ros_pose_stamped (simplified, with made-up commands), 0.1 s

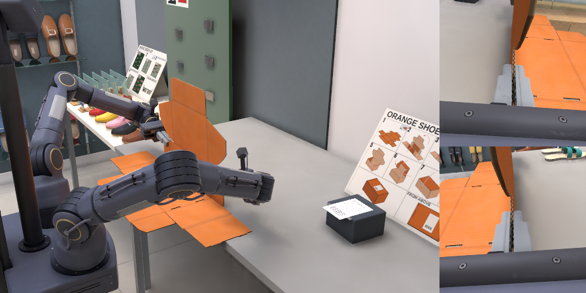R 496 -171 99, 1 97 -23, 100 -1 0, 2. L 499 168 98, -1 -97 -23, -100 1 0, 2. Base. Camera -227 -1323 738, 50 78 -37, 84 -54 -1
right_pose: {position: {x: 0.4958, y: -0.1714, z: 0.0986}, orientation: {x: -0.557, y: -0.552, z: -0.440, w: 0.437}}
right_gripper: {position: 0.0024}
left_pose: {position: {x: 0.4989, y: 0.1675, z: 0.0983}, orientation: {x: 0.552, y: -0.558, z: 0.435, w: 0.441}}
left_gripper: {position: 0.0024}
base: {forward: 0.0000, left: 0.0000, turn_left: 0.000}

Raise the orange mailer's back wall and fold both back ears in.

right_pose: {position: {x: 0.4983, y: -0.1713, z: 0.0963}, orientation: {x: -0.562, y: -0.540, z: -0.438, w: 0.449}}
right_gripper: {position: 0.0000}
left_pose: {position: {x: 0.5014, y: 0.1671, z: 0.0966}, orientation: {x: 0.553, y: -0.544, z: 0.435, w: 0.459}}
left_gripper: {position: 0.0002}
base: {forward: 0.0000, left: 0.0001, turn_left: 0.000}
